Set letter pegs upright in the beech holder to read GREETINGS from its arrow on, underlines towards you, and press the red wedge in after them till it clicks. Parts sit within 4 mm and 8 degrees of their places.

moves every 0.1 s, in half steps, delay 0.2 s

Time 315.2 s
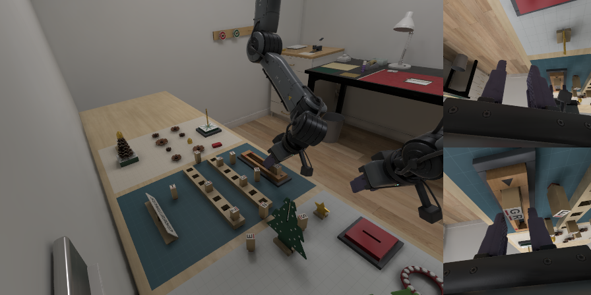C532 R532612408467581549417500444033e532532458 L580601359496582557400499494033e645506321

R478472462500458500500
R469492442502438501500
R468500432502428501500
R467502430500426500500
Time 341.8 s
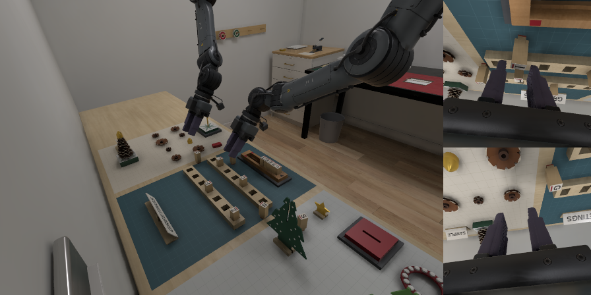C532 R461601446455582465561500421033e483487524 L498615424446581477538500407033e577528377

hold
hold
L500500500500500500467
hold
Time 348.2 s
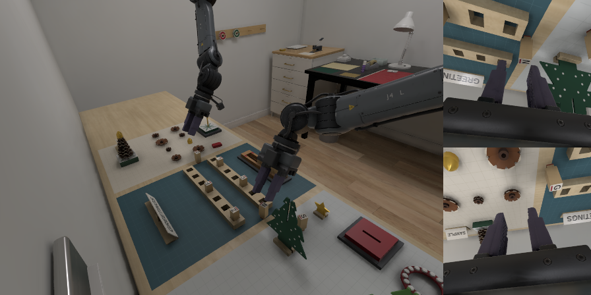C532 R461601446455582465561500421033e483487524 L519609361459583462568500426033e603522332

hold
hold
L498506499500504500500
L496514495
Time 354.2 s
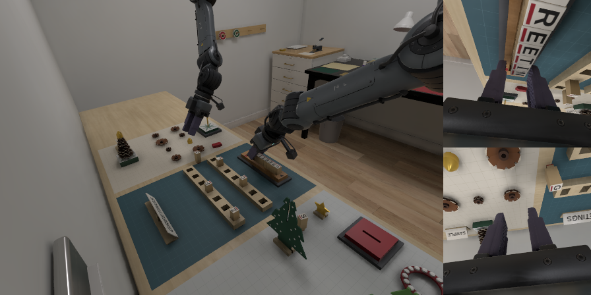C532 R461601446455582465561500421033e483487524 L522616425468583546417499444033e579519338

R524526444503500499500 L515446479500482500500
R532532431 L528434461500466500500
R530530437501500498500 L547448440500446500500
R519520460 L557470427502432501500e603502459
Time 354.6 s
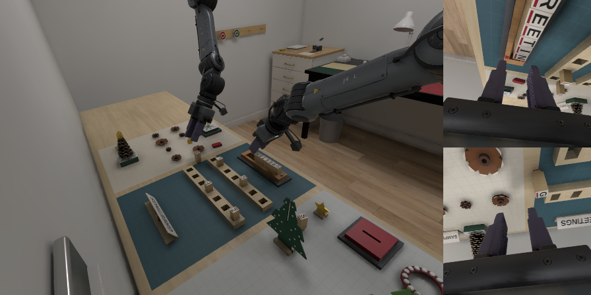C532 R465606435455582466561500421033e483495516 L525605421462583542425499434033e585516330

R509508485 L565488422502426501500e601506474
L563498417502424501500e591510491
L568502417500422500500e579512505
L570502413499424502500e564516517
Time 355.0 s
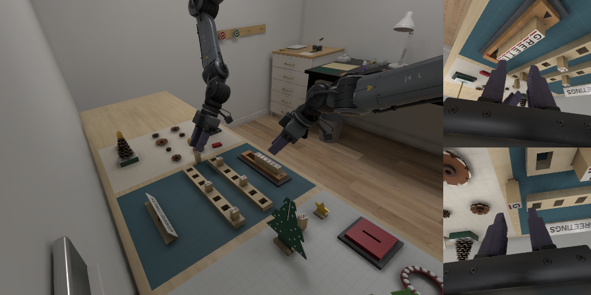C532 R468609430455583466561500421033e483499511 L538601404446582517470500405033e607517323

L571502414499424502500e556518526
L569502418497428501500e548520533
L556502438497444501500e534518529
L536504459497464501500e520514521
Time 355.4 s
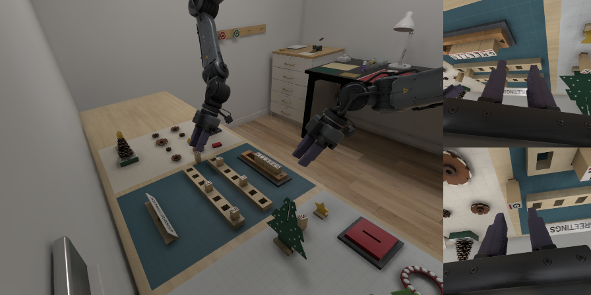C532 R468609430455583466561500421033e483498511 L553601386445582486525501403033e620520327

L518502478497480501500e508510514
hold
hold
hold
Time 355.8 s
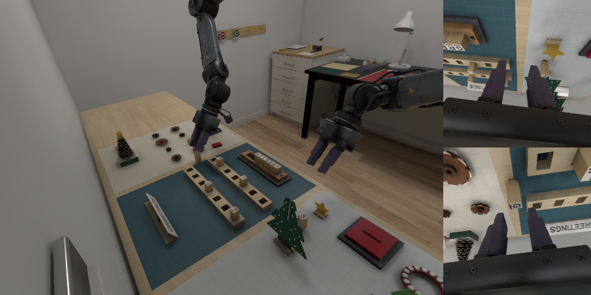C532 R468609430455583466561500421033e483499511 L558601380448582476541500409033e622521330

R498508496500496500500
R494516494500494500500
R492524493500496500500
R491532492500496500500e500514477
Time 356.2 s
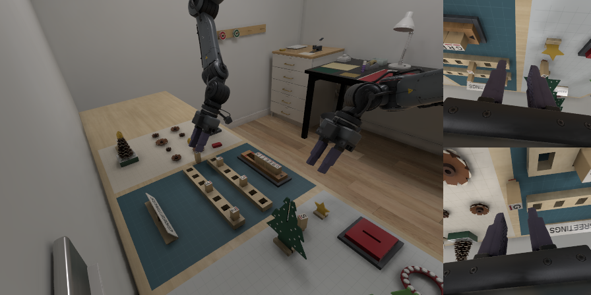C532 R467610430456583465563500422033e483499511 L558601380448582476542500409033e622522331

R491528492e499512478
R492516493
R497508498
hold
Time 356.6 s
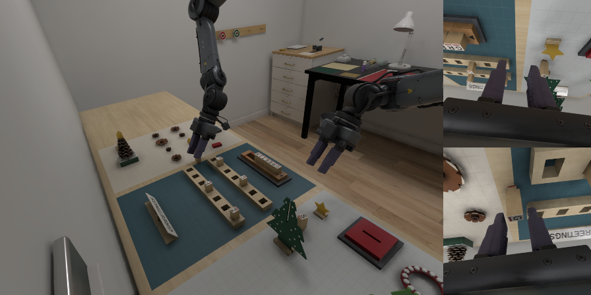C532 R465616428457583464564500423033e483502506 L558601380448582476542500409033e622522331

hold
R503500499500500500467
hold
R500500500
hold
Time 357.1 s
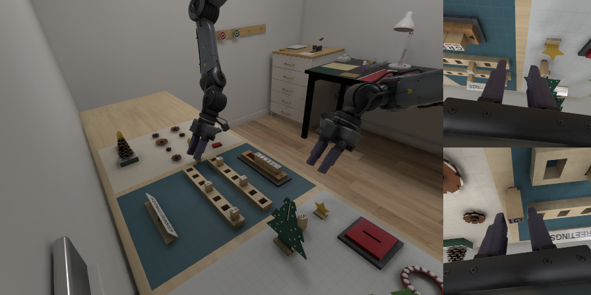C532 R465616428457583464564500423033e483502506 L558601380448582476542500409033e622522331

hold
hold
hold
hold
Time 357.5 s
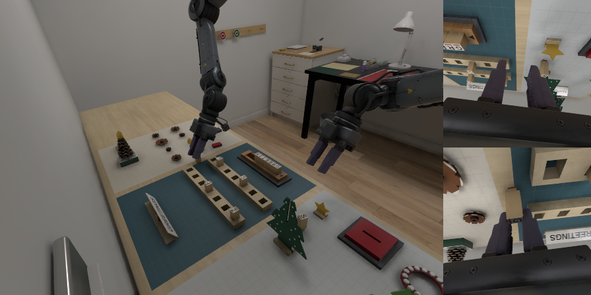C532 R465616428457583464564500423019e483502506 L558601380448582476542500409033e622522331

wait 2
R503484499500502500500
R507466500500508500500
R524458503500524500500
R544462505500544500500
R563478503500562500500e524536484
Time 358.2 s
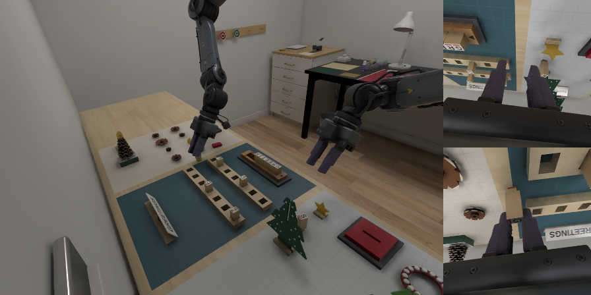C532 R466611428455583467560500420019e483501509 L558601380448582476542500409033e622522331

R573492502500572500500e536556463
R580500503502576501500e547564456
R582502507502576501500
R582502507502576501500
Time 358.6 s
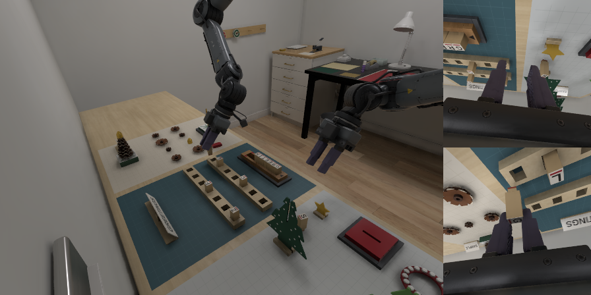C532 R481607429445583490517500401019e491511503 L558601380448582476542500409033e622522331

R583500505500576500500
R586500504500576500500
R588502505502576501500
R584502503502572501500
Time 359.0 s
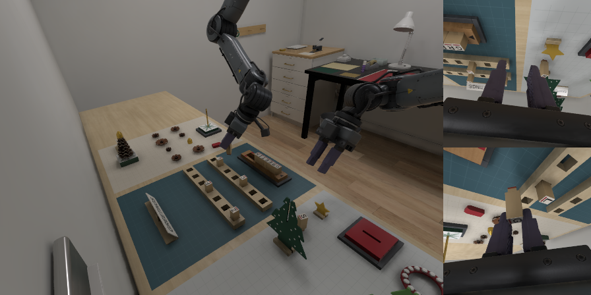C532 R499607430449583522460500408019e504524493 L558601380448582476542499409033e622522331

R574502500502562501500
R553510497502542501500
R530516492500522500500
R513512494
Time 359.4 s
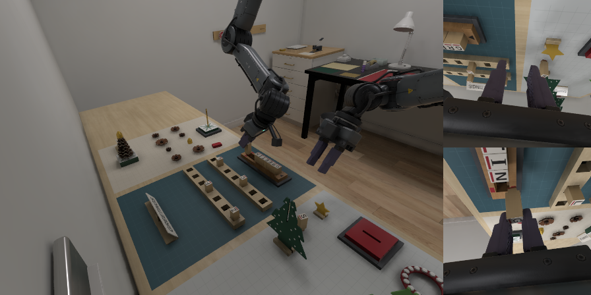C532 R516608431466583545421500439019e516530484 L558601380448582476542499409033e622522331

hold
R500500500500500500500
hold
hold
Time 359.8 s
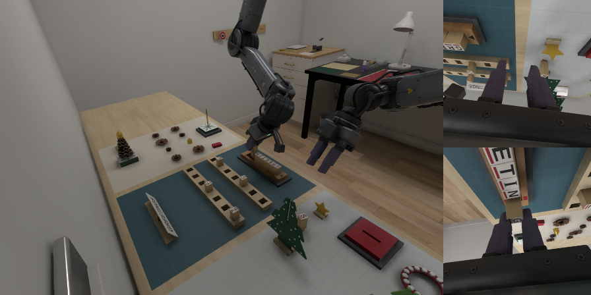C532 R519610430469583547417500444019e518531482 L558601380448582476542500409033e622522331

R500504500
R501508498498502499500
R501514498
R501518498
R501520498
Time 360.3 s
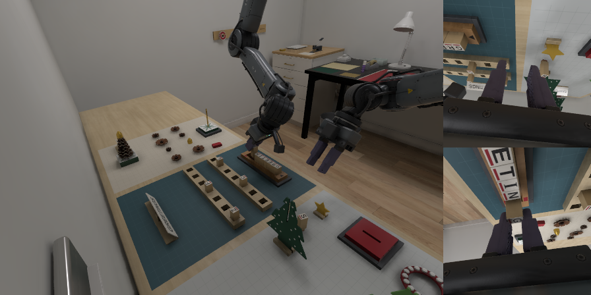C532 R519611429470583547416500445019e519532482 L558601380448582476542500409033e622522331

R502518497
R502514497
R501510498500500500514
hold
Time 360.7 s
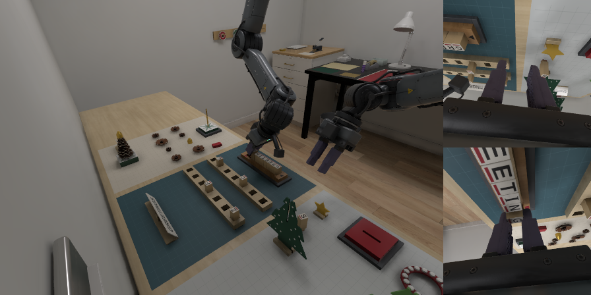C532 R519615429470583547416500445019e522532481 L558601380448582476542500409033e622522331

hold
hold
hold
hold
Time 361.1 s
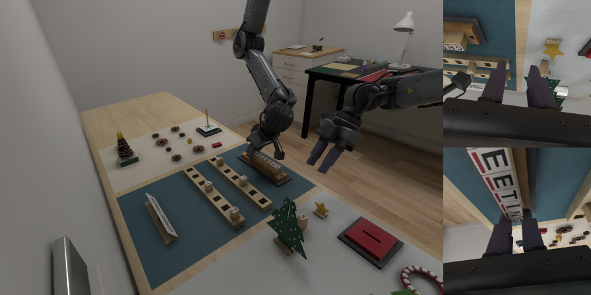C532 R519616429470583547416500445029e523533481 L558601380448582476542500409033e622522331

hold
hold
R500484500 L495502492504490498500
R496466500500496500500 L491506481509478496500
R485446498500482500500 L483510466514462492500
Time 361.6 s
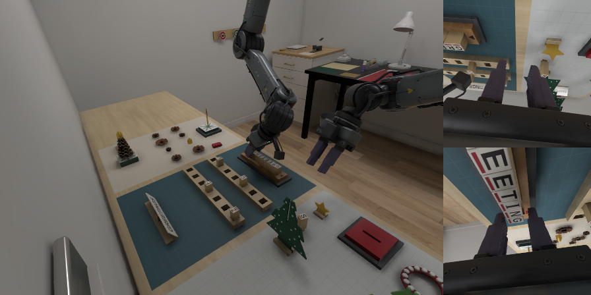C532 R520615429470583547416500445033e522532481 L558601380450583475544500410033e622522331

R476434497500466500500 L477512456516448489500
R460448497500448500500 L473512451516440489500
R451472497503434499500 L474514450513438489500
R450488494502428501500 L477514449508436491500
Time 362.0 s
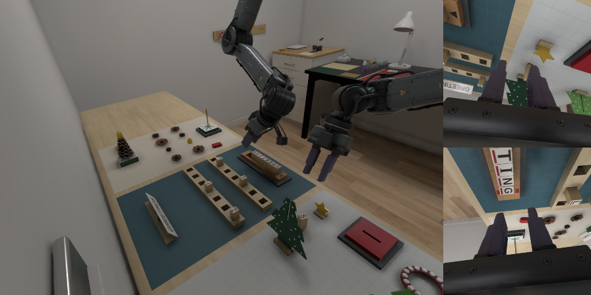C532 R514603428459583537433500426033e509527486 L553604371466589469574505433033e625522331

R451496492500426500500 L477512449504434493500
R451500492500426500500 L474512450501434494500
R452500490500426500500 L474512450497436494500
R454500491500426500500 L474510450493438496500
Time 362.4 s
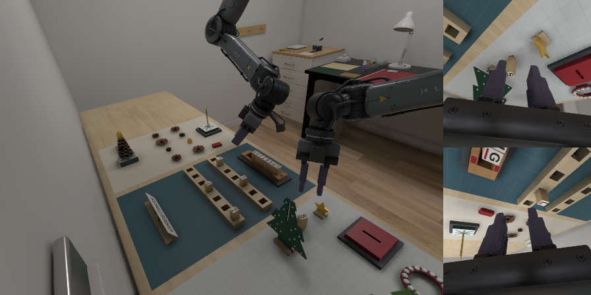C532 R503601426445583510483500401033e494517492 L548607359489592462597502477033e624527342

R457500491500428500500 L475508452489440498500
R459500490500428500500 L482506464489454498500
R458500492500426500500 L487504478494472499500
R462500494499426497500e467442536 L494502490496486500500
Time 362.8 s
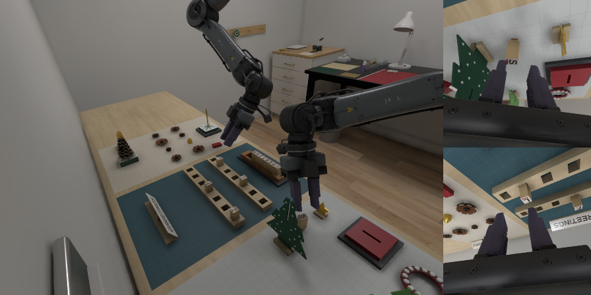C532 R493601424447582479539501408033e479502493 L543609349509589455598500520033e611530346

R464500495499428497500e494462573
R465500496498426499500e505468575 L502500501500500500500
R464500495497426501500e502466559 L501500498
R464498495498426499500e492464533
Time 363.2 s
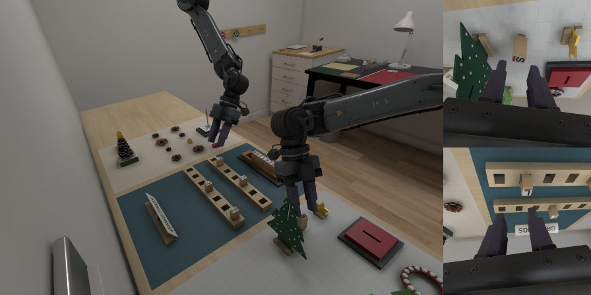C532 R485601423468583454582501443033e475491504 L542609348512588455597500526033e608530347

R465498496500426500500e483460506 L500500500
R463498496500426500500e484470495
R465500500499426497500e484478484
R466500503499428497500e479482464
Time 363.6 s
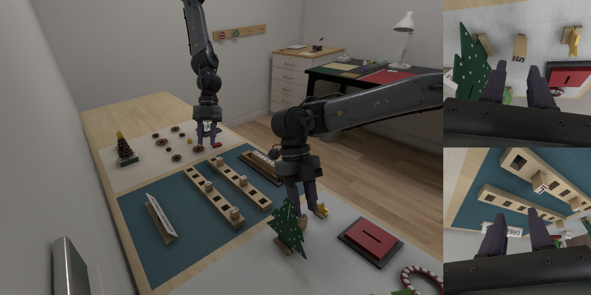C532 R477601422497582443600501497033e472484508 L542609348512588455597500526033e608530347

R464500502500426500500e478486450
R466500503500426500500e479492434
R466500506501426498500e482498420
R465500507501428498500e487504409
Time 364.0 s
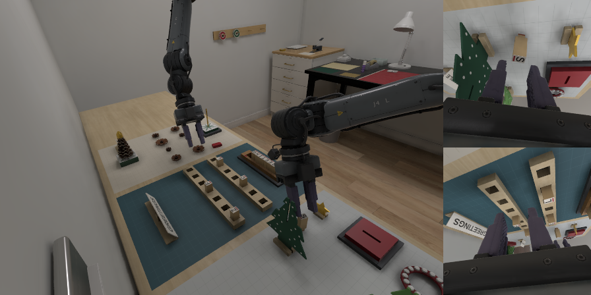C532 R470601423529582451586501551033e468480497 L542609348512588455597500526033e608530347

R468500507501432498500e495510402
R475500504500446500500e500512417
R483500501500466500500e503512439
R494502503500484500500
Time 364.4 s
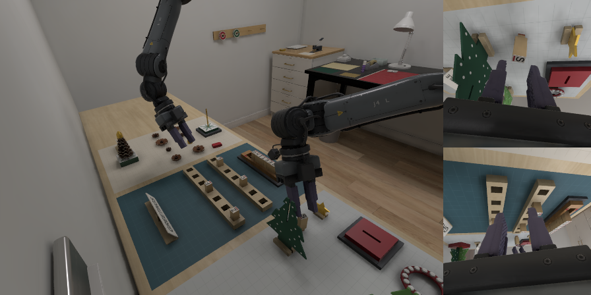C532 R462601425549582470551500586033e467482478 L542609348512588455597500526033e608530347

R499502502500494500500
hold
hold
L501506498
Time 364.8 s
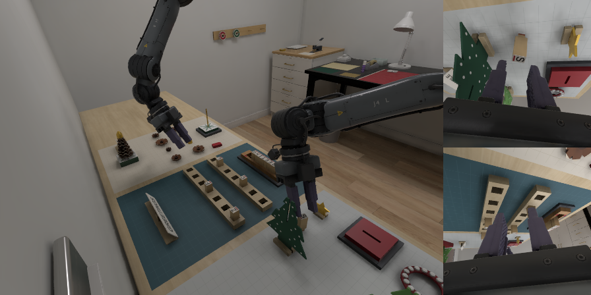C532 R461601425552582474544500590033e467483474 L542609348512588455597500526033e608530347

L501516494500502500500
L502528492
L502534489
L503528490
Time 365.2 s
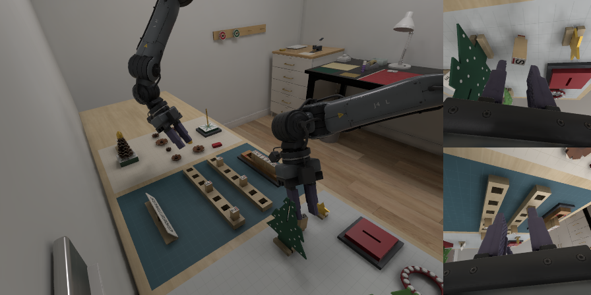C532 R461601425551582474545500590033e467483474 L543612347512588455597500525033e610531350

L504518493
L500508496
L500502500
hold
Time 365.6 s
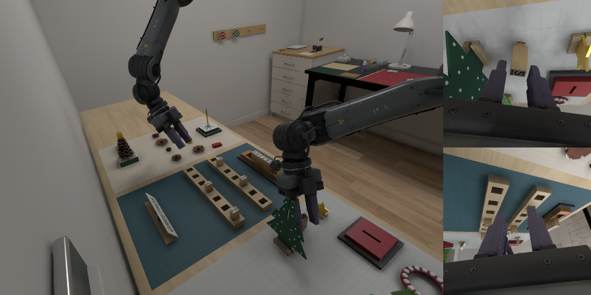C532 R461601425551582474545500590033e467483474 L543617345512588455597500525033e611533354

L500500500500500500467
hold
hold
hold
hold
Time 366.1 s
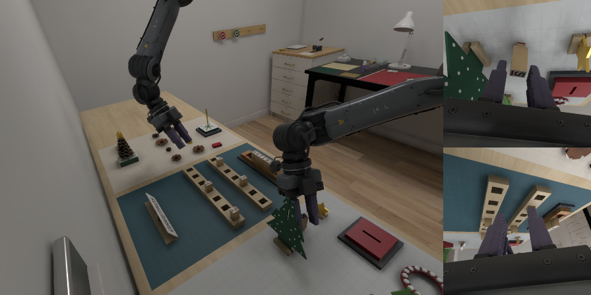C532 R461601425551582474545500589033e467483474 L543617345512588455597500525020e611533354

hold
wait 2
L500484500
L498462503500504500500
L490440517500520500500
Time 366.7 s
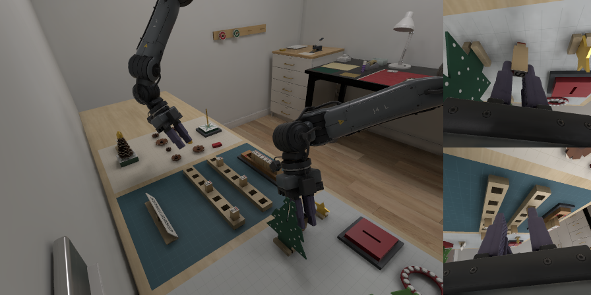C532 R461601425551582474545500589033e467483474 L543616346512588455597500525019e611532353

L483430536500536500500
L478448557501556498500
L472474572499570497500
L470490582500576500500
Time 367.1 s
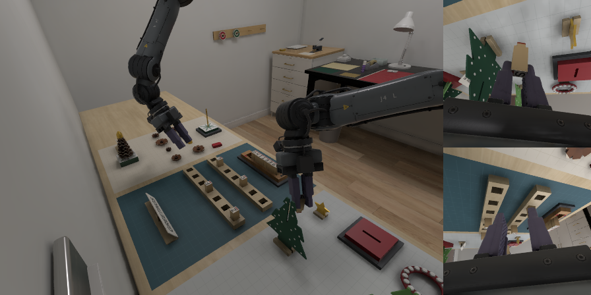C532 R461601425551582474545500589033e467483474 L539603353499588453600500498019e608527339

L468496581500578500500e500494488
L469500584500578500500e504498493
L468500586502578501500e507502500
L469500588503576499500e512504503
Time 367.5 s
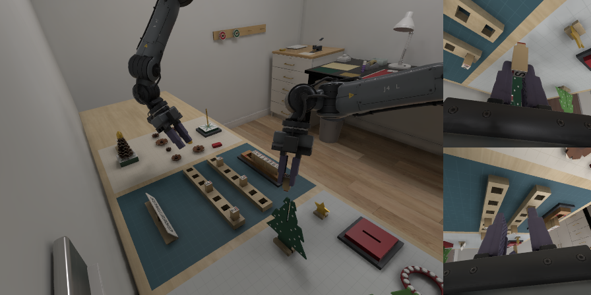C532 R461601425551582474545500590033e467483474 L533601371474588461582499443019e606525336

L471500588503578499500e513502505
L470500587502578501500e512504507
L472500586502578501500e507504509
L475500590502578501500e498504508
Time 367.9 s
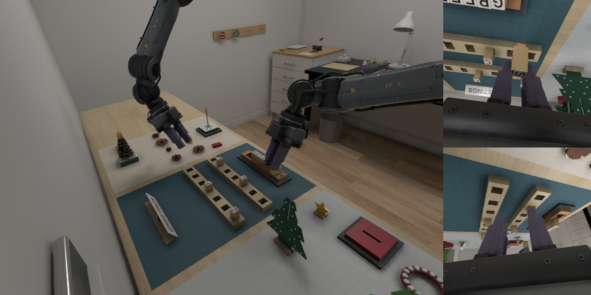C532 R461601425551582474545500589033e467483474 L526602390457588482537499407019e607526337

L475498590502578501500e488506512
L476500588501578498500e476506516
L479500587501576498500e461504519
L479498587503576499500e446502524
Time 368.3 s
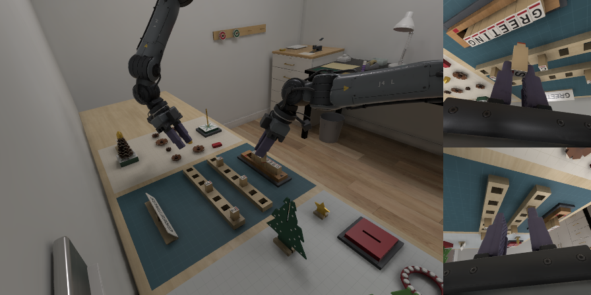C532 R462601425551582474545500590033e467483474 L521602409454588509478499402019e604527340

L480500586501576498500e434498529
L484500579501572498500
L485502568501562498500
L491518539500540500500
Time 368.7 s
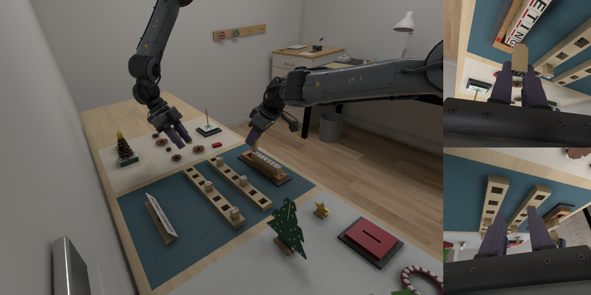C532 R461601425551582474545500590033e467483474 L517602428466588533429499430019e590526346

L498532515500518500500
L503538499
L502534497
L502520497
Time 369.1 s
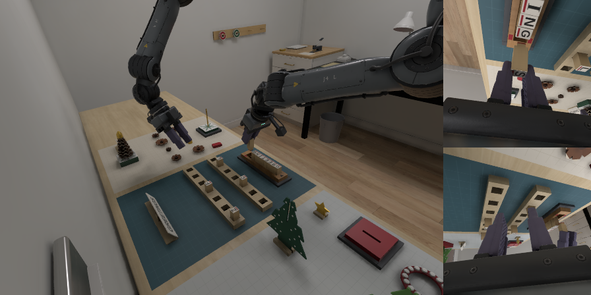C532 R461601425551582474545500590033e467483474 L516608433474588538417499444019e584526350

L501506498500500500500
hold
hold
L501504498
L502508497
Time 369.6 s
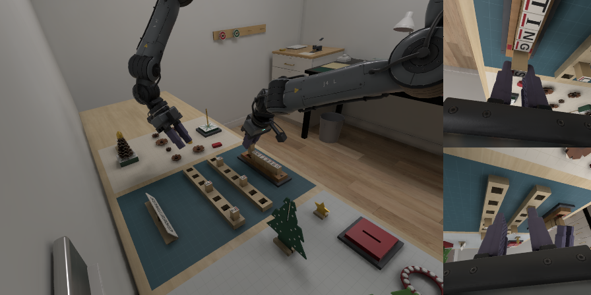C532 R461601425551582474545500590033e467483474 L517610433474588538417499444019e584526351

L502514497
L502518497500502500500
L501520498
L501520498
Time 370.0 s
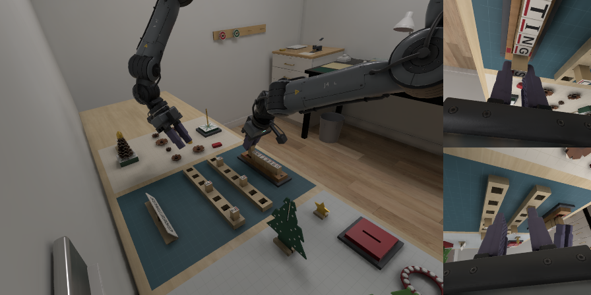C532 R461601425551582474545500589033e467483474 L517613432474588539417499445019e585526351

L503516499
L501510498500500500514
L501506498
hold
